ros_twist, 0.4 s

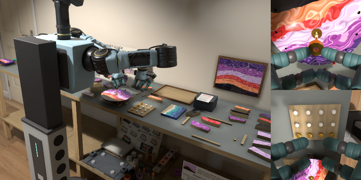R 395 -237 126, 0 0 -100, -100 0 0, 19, tips 19 -18 110, 19 17 109, -19 17 109, -19 -17 109. L 435 -41 86, 15 -8 -99, 49 87 0, 13, tips 19 14 110, 19 -15 109, -19 -8 105, -19 7 106. Base. Camera -676 -919 649, 77 52 -38, 57 -82 4

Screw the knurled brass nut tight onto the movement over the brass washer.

right_twist: {linear: {x: 0.000, y: 0.000, z: 0.000}, angular: {x: 0.00, y: 0.00, z: 0.00}}
right_gripper: {position: 0.019}
right_thumb: {thumb_x: 0.000, thumb_y: 0.000, thumb_z: 0.000}
right_index: {index_x: 0.000, index_y: 0.000, index_z: 0.000}
right_middle: {middle_x: 0.000, middle_y: 0.000, middle_z: 0.000}
right_ring: {ring_x: 0.000, ring_y: 0.000, ring_z: 0.000}
left_twist: {linear: {x: 0.001, y: 0.002, z: -0.019}, angular: {x: 0.00, y: 0.00, z: 0.00}}
left_gripper: {position: 0.000}
left_thumb: {thumb_x: 0.000, thumb_y: 0.005, thumb_z: 0.002}
left_index: {index_x: 0.000, index_y: -0.009, index_z: 0.007}
left_middle: {middle_x: 0.000, middle_y: -0.007, middle_z: 0.006}
left_ring: {ring_x: 0.000, ring_y: 0.006, ring_z: 0.006}
cmd_vel: {linear: {x: 0.000, y: 0.000}, angular: {z: 0.000}}
